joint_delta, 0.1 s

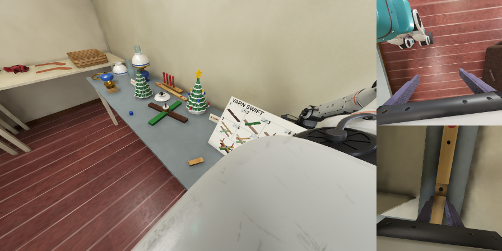R joints 61 111 -123 70 -47 43 -61, 38 -734 22, -1 0 -100, -5 -100 0, 36. L joints 3 131 16 128 134 -79 38, 300 299 361, 0 0 -100, 0 100 0, 128. Torso joints 392. Base. Head -46 43. Camera 128 -60 606, 51 -52 -68, -72 -70 0

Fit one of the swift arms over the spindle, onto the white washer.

R444547598540464540528490 L500499499500499500500500 B500500500
